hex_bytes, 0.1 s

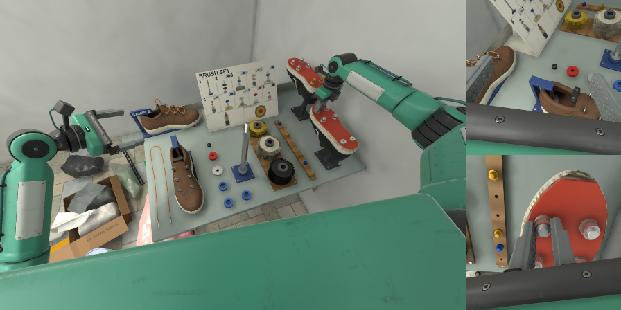R 392 571 630, 0 100 1, 83 0 56, 17. L -316 412 374, 60 44 67, 61 29 -74, 110. Base. Camera 765, 0 83 55, 100 0 0

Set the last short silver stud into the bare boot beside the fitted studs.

8008008007FE8087F7FFF800800800800800800000800800800
